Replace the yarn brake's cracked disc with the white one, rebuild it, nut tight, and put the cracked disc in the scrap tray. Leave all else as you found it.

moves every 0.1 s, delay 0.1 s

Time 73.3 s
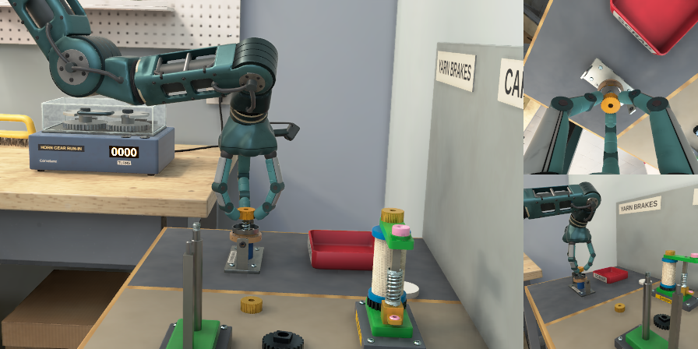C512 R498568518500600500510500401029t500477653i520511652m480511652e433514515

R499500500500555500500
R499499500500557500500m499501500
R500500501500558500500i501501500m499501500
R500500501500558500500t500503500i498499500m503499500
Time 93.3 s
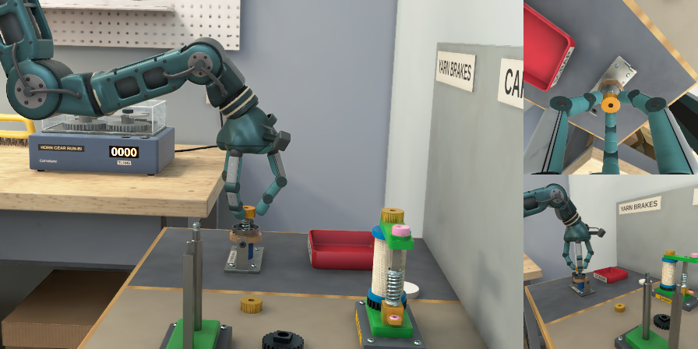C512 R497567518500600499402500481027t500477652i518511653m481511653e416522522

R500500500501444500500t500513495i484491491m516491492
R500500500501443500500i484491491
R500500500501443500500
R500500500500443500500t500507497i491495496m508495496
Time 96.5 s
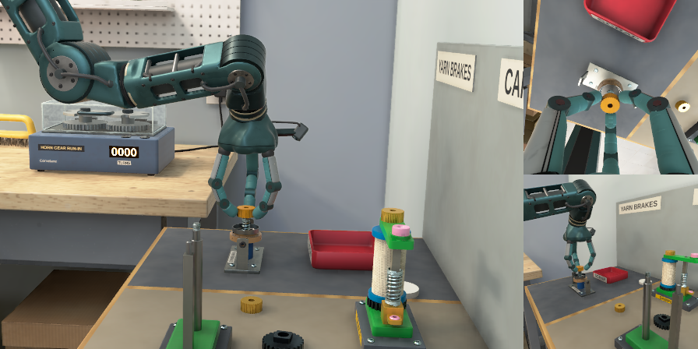C512 R497567518500600500467500406032t500475652i520512653m479512652e426518517

R500500501500557500500m499501500
R499500501500557500500t500504500i495497499m504498500
R500500501499557500500i495497499
R500500501499547499500t500504500
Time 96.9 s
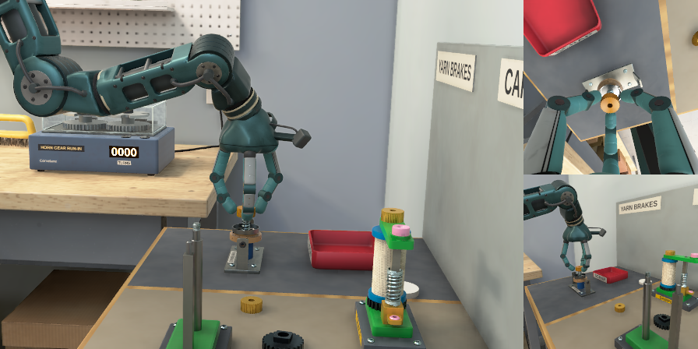C512 R497567518499600500409499459031t500476652i520512653m480512652e417522521

R500500501500525499500t500499500i496498500m499500500
R500500500500498500500t500503499i495497498m505497498
R500500500500470500500t500508497i489494495m511494495
R500500500500451500500t500510496i489493494m512493494
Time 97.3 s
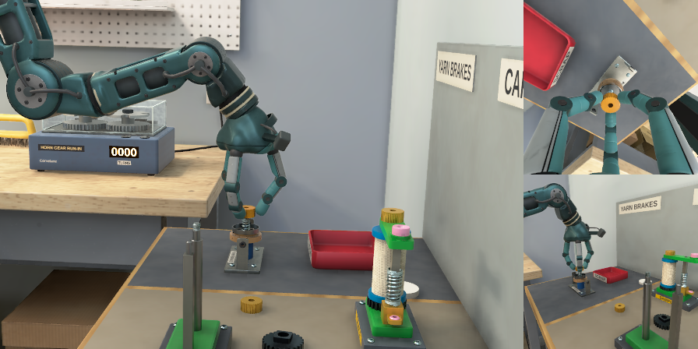C512 R497567518500600500402500481027t500478652i518510653m481511652e416522522

R500500500500443500500i488493494m512493494
R500500500500442500500t500510496i487492493m513493494
R500499500501443500500t500511495i485491492m514492493
R500499500501443500500t500512494m515492492
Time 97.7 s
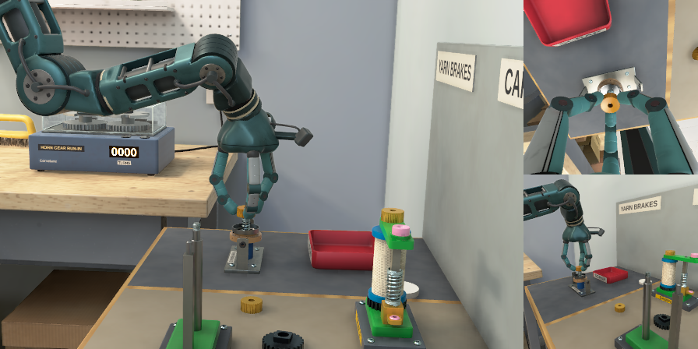C512 R497567518500600499444499417024t500479652i517510652m483510652e425518517

R500500500500443500500t500512495
R500499500500453500500
R500499500500475501500
R500499500500492501500
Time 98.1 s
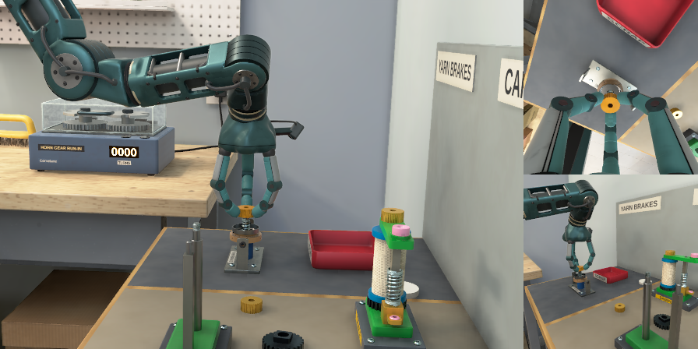C512 R498567518501600500511500401024t500479652i517510652m483510652e435513515

hold
hold
Rt500507497i491495496m508495496
R500499500500499500500t500501500i499499500m501500500
Rt500499500i501500500m499500500
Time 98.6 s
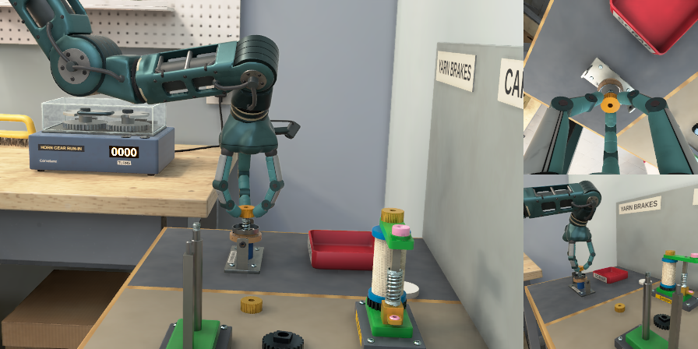C512 R498567518500600500514500401025t500479652i517510652m482510652e436512515

R499500500500502500500t500498500i501501500m499501500
R500500500500517500500t500498499i502501499m499501499
R500500500500534500500t500498500m498501500
R499500500500544500500i502501500
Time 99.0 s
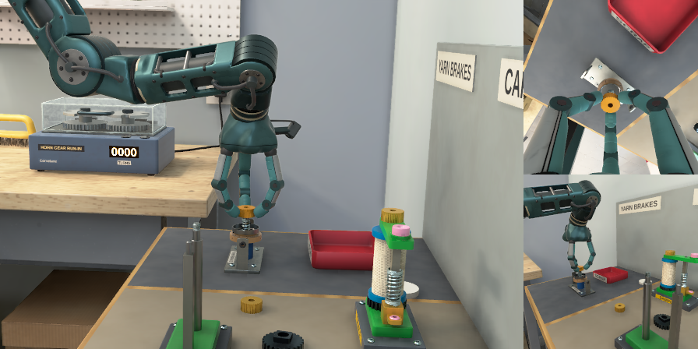C512 R498567518500600500500500400029t500476652i519511652m480511652e432514515

R499500501500547500500
R499500501500547499500i502501500m499501500
R500500501500546499500t500499500i502501500
R500500500500546500500m499501500
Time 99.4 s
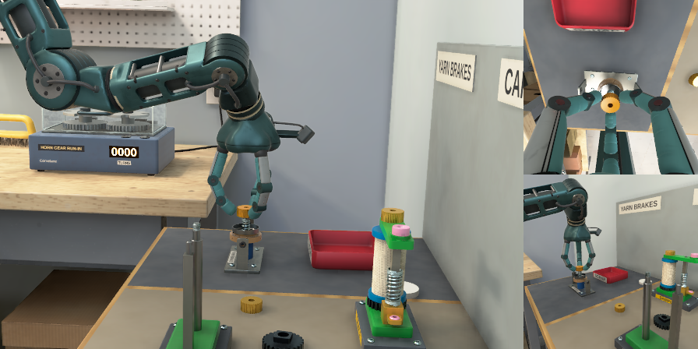C512 R497567518500600500438500421033t500475652i521512652m479512652e422520519

R500500500500546500500t500502500i498499500m502499500
R500500501500546500500t500504500i497498500m504498500
R500500501500543500500t500504500
R500500501500527500500t500504500i497498500m504498500
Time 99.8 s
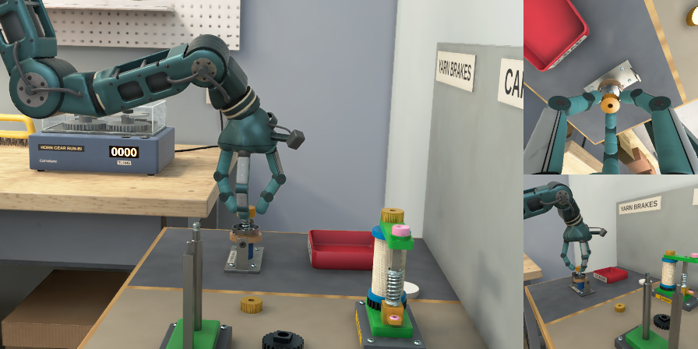C512 R498567518500600500403500475029t500477652i520512652m480511652e416522522

R500500500499506500500t500499500i497498500m499500500
R499500500499479500500t500502499i498499499m503498499
R499500499500457500500t500507497i492495496m509495496
R500500499501445500500t500510496i490494495m512493494
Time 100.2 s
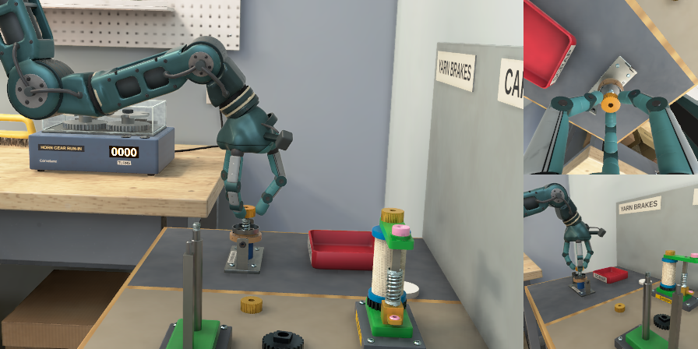C512 R497567518500600499404500471027t500478652i519511652m481511652e417522521

R501499500501443500500t500511496i489494495
R501498500500443500500t500512495i489493494m513493493
R500498500500443500500t500513495i487492494m514492493
R500498500500443500500t500513494i486492492m515491492
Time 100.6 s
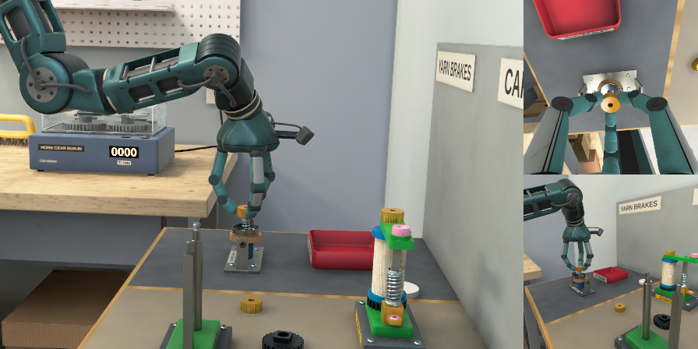C512 R497567518500600499454499411025t500479652i518510652m482510652e427518517

R500497500501447500500
R500497500501465500500m514491492
hold
hold
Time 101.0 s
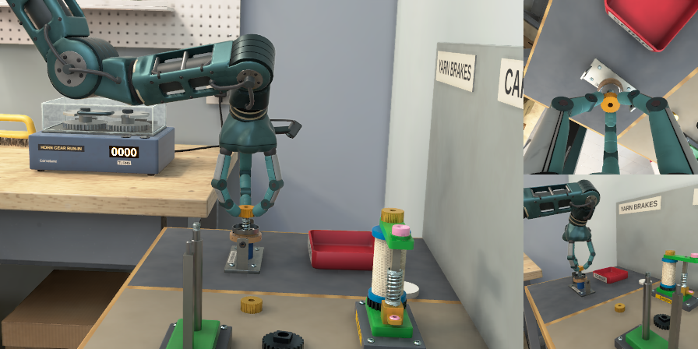C512 R498567518500600500513500401024t500479652i517510651m483510652e435513515

hold
R500497500500500500500t500506498i493496497m507495497
R500497500500499500500t500499500i499500500m501500500
R500497500500498500500i501500500m499500500
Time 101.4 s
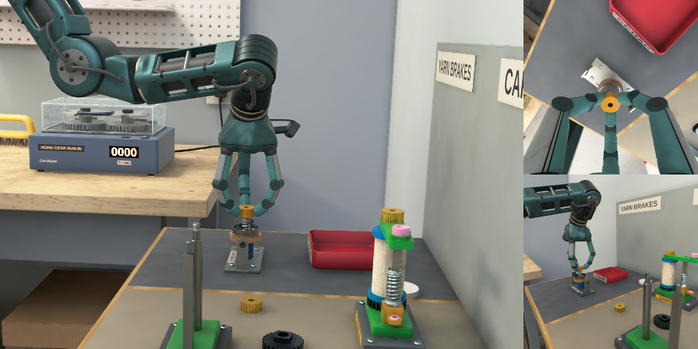C512 R498567518500600500514500401025t500479652i518510652m482510652e435512515

R500498500499501500500t500499500i501501500m499501500
R500499501499517500500t500499499i502501499m499501499
R499501500500535500500t500498499m499501499
R499501500500545500500m499501499
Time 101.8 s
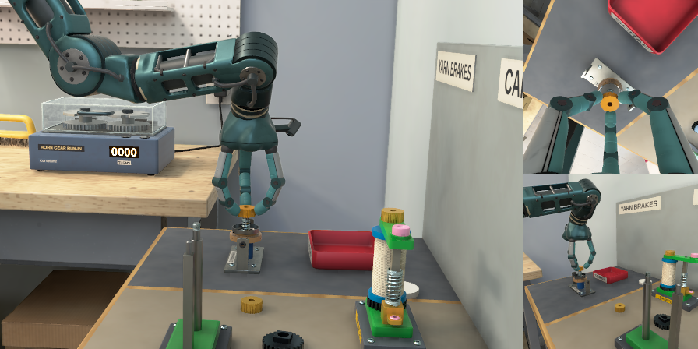C512 R498566518500600499499499400030t500477652i519511652m480512652e432515515

R499501500500546500500t500499500
R499501501500546500500i501501500m498501500
R499501501500546500500t500499501i502501501
R500501501500546500500m499501501
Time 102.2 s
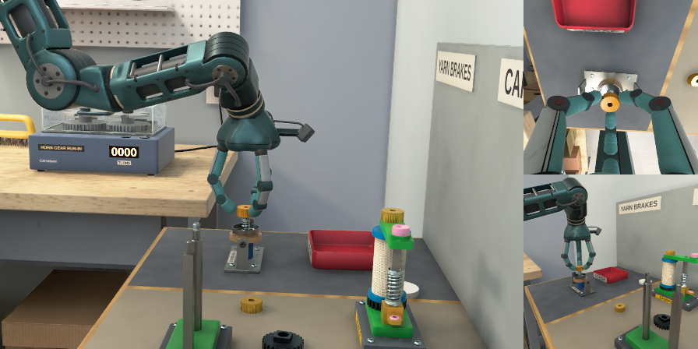C512 R497566518500600500439500421032t500475652i521512651m479512652e422520519

R500501500500546499500t500502500i500500501m501499500
R499501500500546499500t500505500i497498501m503498501
R499501500500543500500t500505500m504498500
R500500501500527500500t500505500i496498500m504498500
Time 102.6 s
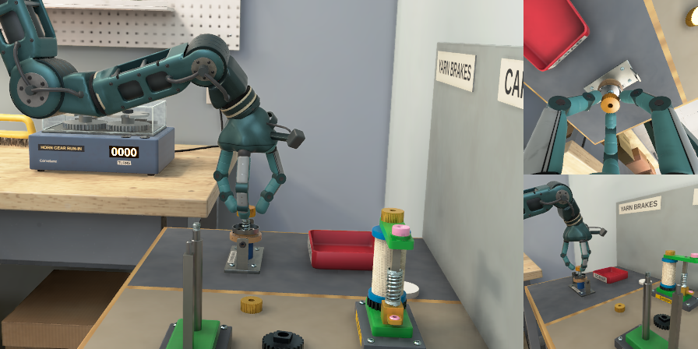C512 R497567518500600500403500474030t500477652i520512653m479512652e416522522

R500500501500507500500t500499500i495497500m502499500
R500501500500479500500t500501500i499499500
R499500499500457500500t500506497i493496496m507496497
R500499500500445500500t500511496i488493494m511493495
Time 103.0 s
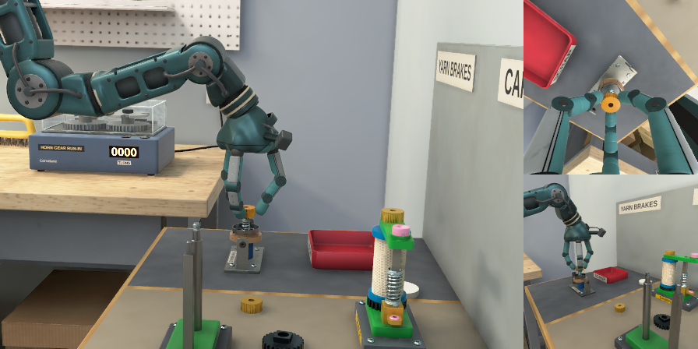C512 R497567518500600500404500471028t500477653i519511653m481511653e417522521

R501499500500443500500t500513494i487492493m513492493
R501498500500443500500t500514494i486492493m513492493
R500498500500443500500t500515494i485491492m515491492
R500498500500443500500t500514494
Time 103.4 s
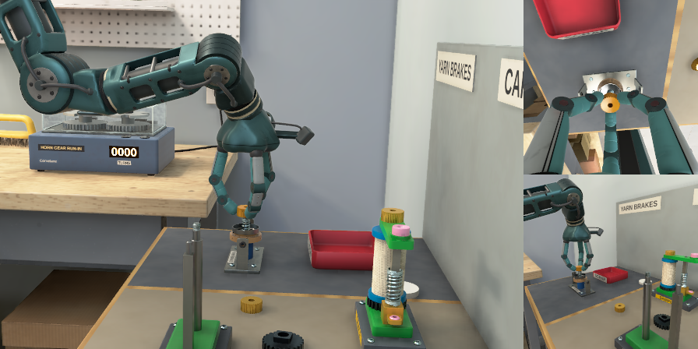C512 R497567518500600499454499411024t500479652i517510652m483510652e427517517

R500497500501447500500i485491492
R500497500501465500500i485490492
hold
hold
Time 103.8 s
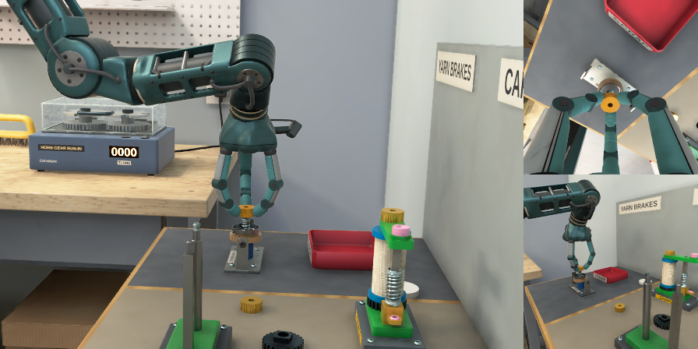C512 R498567518500600500513500401024t500479653i517510652m483510652e435513515

hold
R500497500500500500500t500507497i492495496m508495496
R500497500500499500500t500499500i499500500m501500500
R500498500500498500500i501500500m499500500
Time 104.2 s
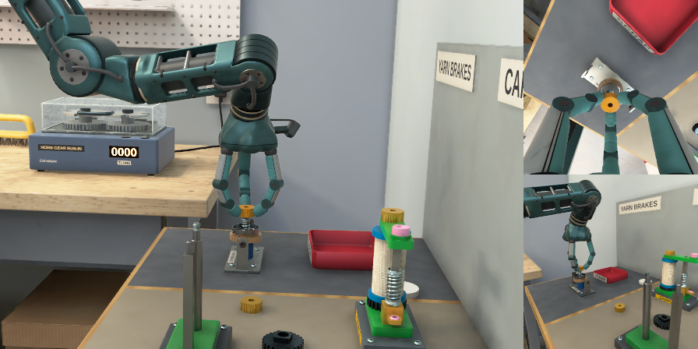C512 R498567518500600500514500401025t500479653i517510652m482510652e435512515

R499498501500501500500t500499500i501501500m499501500
R499499501500517500500t500499499i502501499m499501499
R499500500500535500500t500498499i502501499m498501499
R499501500500545500500t500497500i503502500m497502500
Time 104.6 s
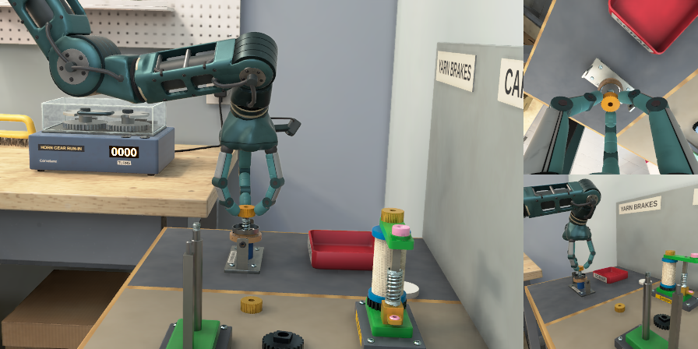C512 R498566518500600500499500400029t500477652i519511652m480512652e432515515

R499501500500546500500m498501500
R499501500500546500500
R500501500500546500500
R500501501500546500500
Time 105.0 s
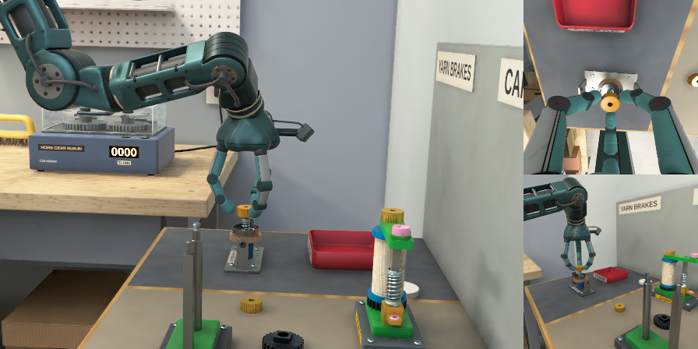C512 R497566518500600500439500421034t500474653i522513653m478513652e422520518

R500501501500546500500t500503500i497499500m502499500
R499501501499546500500t500505500i495497500m504498500
R500501500499543500500t500506500
R500500501500528499500t500505500i495497500m504498500
